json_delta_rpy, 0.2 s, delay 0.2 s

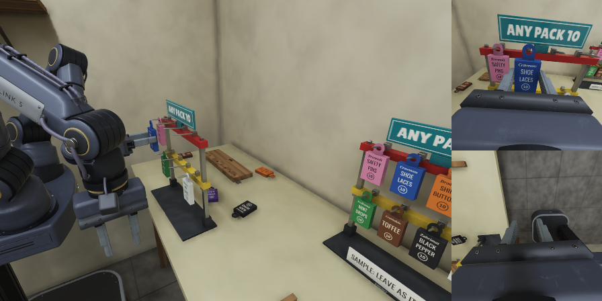R 292 -510 224, 0 0 -100, -100 -5 0, 40. L 444 -116 297, 100 6 0, 6 -100 0, 50. Base. Camera 300 -921 559, 45 81 -38, 87 -49 -2

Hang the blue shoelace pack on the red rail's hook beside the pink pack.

{"right": {"position": {"x": -0.3, "y": 0.0, "z": 0.1}}, "left": {"position": {"x": 5.1, "y": 0.0, "z": -0.7}, "grip": 0.41}}
